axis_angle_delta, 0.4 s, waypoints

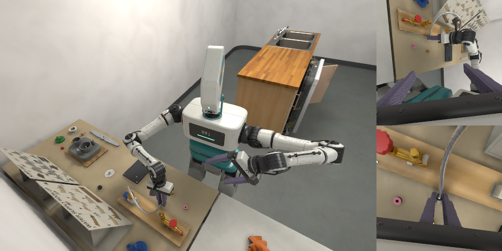R 466 -110 41, 12 2 -99, 13 -99 0, 17. L 332 143 315, 8 -78 -63, 8 -62 78, 128. Base. Camera 825 302 1033, -65 -39 -65, -48 88 -5

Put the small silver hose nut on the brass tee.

right position: 1.1 1.1 7.0; rotation: 0.22 -0.76 0.61 28.2; gripper: 0.0
left position: 0.0 0.0 0.0
base: 0.0 0.0 0.0
